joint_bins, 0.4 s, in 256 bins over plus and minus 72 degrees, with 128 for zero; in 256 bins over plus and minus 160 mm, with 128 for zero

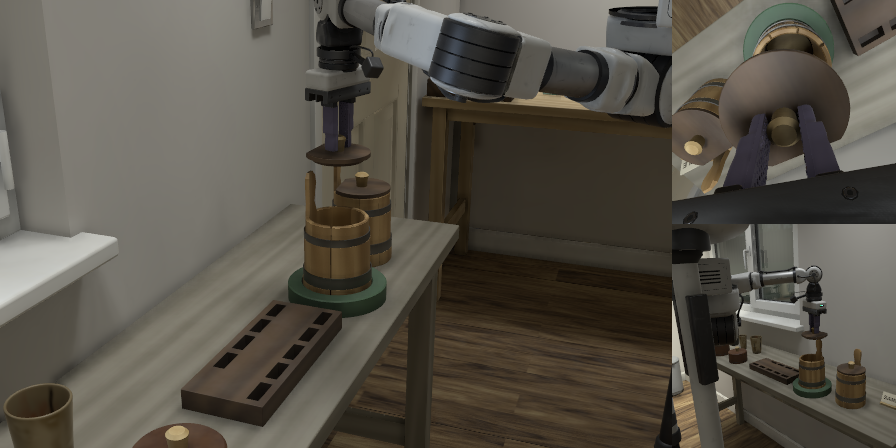R joints -62 101 82 109 -103 -94 -30, 701 52 272, 0 0 -100, 30 95 0, 25. Torso joints 645. Base. Camera 229 1261 613, 34 -87 -35, -93 -37 0

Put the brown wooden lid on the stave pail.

126 121 138 134 139 136 121 0 128 128 128 128
